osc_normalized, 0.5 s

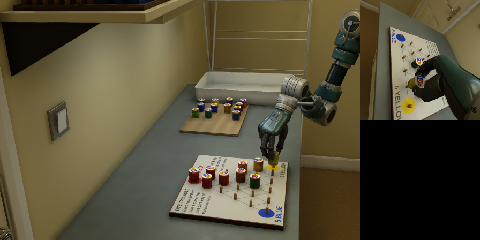R 530 -183 96, 5 -1 -100, 100 -4 5, 24, tips 15 28 124, 24 67 125, 6 67 125, -10 43 56, -22 42 51. Base. Camera 1589 512 708, -64 -68 -37, -72 69 -4

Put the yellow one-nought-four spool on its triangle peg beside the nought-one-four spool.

[0.000, -0.001, -0.211, 0.000, 0.000, 0.000, 0.80, 0.000, 0.000, 0.000, 0.000, 0.000, 0.000, 0.000, 0.000, 0.000, 0.000, 0.000, 0.000, 0.000, 0.000, 0.000, 0.000, 0.000, 0.000]
